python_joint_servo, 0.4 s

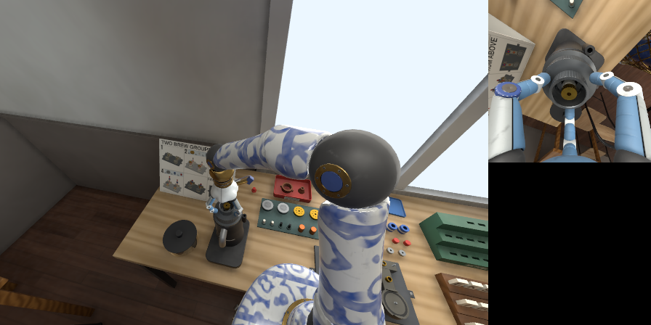R joints -23 22 31 109 -15 52 -124, 344 313 257, 1 0 -100, -100 -8 -1, 70, tips 0 -42 147, 38 22 147, -37 21 146. Torso joints 579. Base. Camera 19 170 845, 68 16 -71, 23 -97 0
arm.servo_j([-0.393, 0.387, 0.538, 1.910, -0.255, 0.908, -2.160])
arm.gripper.move(0.070)
arm.move_thumb(0.000, -0.042, 0.147)
arm.move_index(0.038, 0.022, 0.147)
arm.move_middle(-0.037, 0.021, 0.146)
torso.move(0.579)
base.move(0.000, 0.000, 0.000)

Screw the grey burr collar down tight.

arm.servo_j([-0.394, 0.387, 0.538, 1.910, -0.255, 0.909, -2.159])
arm.gripper.move(0.056)
arm.move_thumb(0.000, -0.034, 0.147)
arm.move_index(0.031, 0.018, 0.147)
arm.move_middle(-0.031, 0.018, 0.147)
